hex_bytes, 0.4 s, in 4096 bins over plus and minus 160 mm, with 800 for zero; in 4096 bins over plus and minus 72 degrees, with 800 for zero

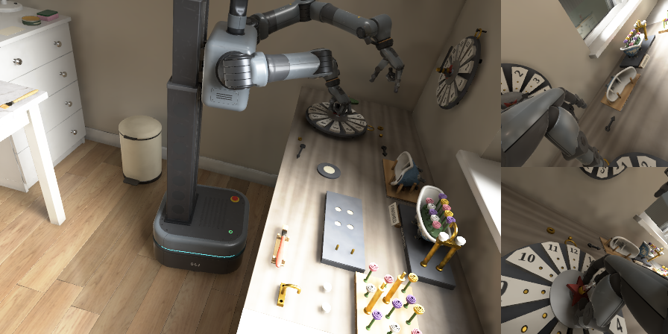R 508 717 1424, 1 100 0, 71 0 -71, 12, tips 17 26 107, 25 64 109, 6 44 68, -13 42 60. L 614 497 1312, 1 100 0, -79 1 62, 62, tips 17 6 124, 28 -99 125, 6 -45 88, -13 -40 66. Base. Camera 1530, 9 60 80, 99 -15 0

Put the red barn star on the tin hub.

800800800800800800E838008008008008008008008008008008008008008008008008008004498008008007FE7EC7FD8007FD7CE800800800800800800
